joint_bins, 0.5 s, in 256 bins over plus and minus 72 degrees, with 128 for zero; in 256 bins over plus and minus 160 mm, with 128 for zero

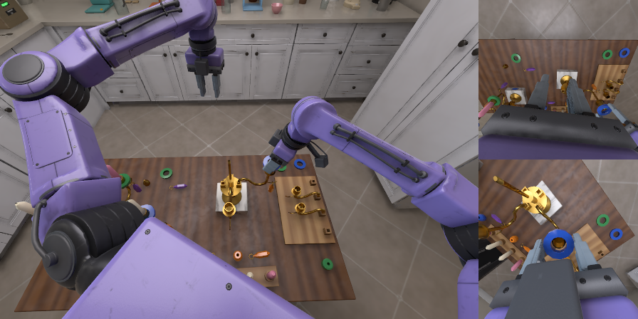R joints 89 13 96 92 -59 -95 19, 448 100 289, -1 28 -96, 100 -2 -2, 55. L joints 129 59 63 88 -29 -121 -93, 521 362 405, -1 0 -100, 34 -94 0, 35. Torso joints 765. Base. Head 29 54. Camera 114 35 751, 51 28 -81, 48 -88 0

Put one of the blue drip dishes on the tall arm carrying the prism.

127 128 127 127 128 128 127 121 128 128 128 128 128 128 128 96 128 128 128 128 128 128
